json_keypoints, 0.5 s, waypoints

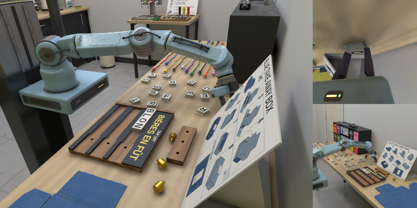R 847 68 23, 40 -36 -84, 67 74 0, 34. Base. Camera 868 -736 473, -34 80 -49, 93 38 -4
{"arm": {"points": [798.4, 112.2, 124.1, 828.6, 48.3, 23.4, 865.1, 88.6, 23.5]}, "base": [0.0, 0.0, 0.000]}

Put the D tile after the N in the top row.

{"arm": {"points": [768.2, 114.5, 168.8, 809.9, 63.3, 68.1, 823.6, 78.4, 68.1]}}
